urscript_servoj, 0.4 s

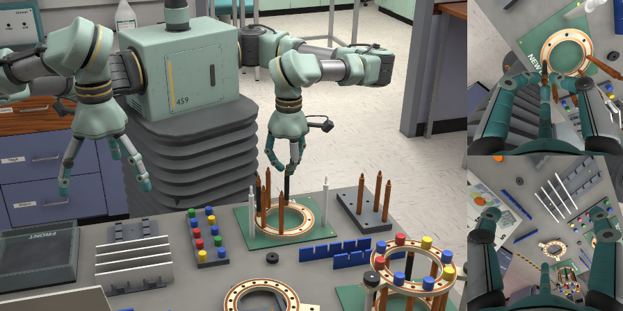R joints 119 60 -95 100 -124 137 80, 444 -362 271, 0 0 -100, 0 100 0, 142, tips 0 -82 147, 71 41 147, -71 41 147. L joints 89 26 -79 119 -129 124 30, 403 76 128, 0 0 -100, 95 -33 0, 15, tips 0 15 146, 13 -8 145, -13 -7 146. Torso joints 292. Base. Camera 1258 -588 730, -76 46 -47, 53 85 -3
servoj([2.0819, 1.0399, -1.6533, 1.7380, -2.1573, 2.3960, 1.3993]) # right
rq_move(0) # right
set_thumb([0.000, -0.082, 0.147]) # right
set_index([0.071, 0.041, 0.147]) # right
set_middle([-0.071, 0.041, 0.147]) # right
servoj([1.5552, 0.4585, -1.3750, 2.0752, -2.2562, 2.1670, 0.5318]) # left
rq_move(229) # left
set_thumb([0.000, 0.015, 0.146]) # left
set_index([0.013, -0.008, 0.145]) # left
set_middle([-0.013, -0.007, 0.146]) # left
set_torso([0.292])
set_base([0.000, 0.000, 0.0000])

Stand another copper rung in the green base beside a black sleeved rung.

servoj([2.0838, 1.0383, -1.6540, 1.7360, -2.1575, 2.3980, 1.3984]) # right
servoj([1.6426, 0.5541, -1.3990, 1.9348, -2.2013, 2.1669, 0.3169]) # left
rq_move(217) # left
set_thumb([0.000, 0.018, 0.147]) # left
set_index([0.016, -0.010, 0.147]) # left
set_middle([-0.016, -0.009, 0.147]) # left
set_base([0.000, 0.000, -0.0001])
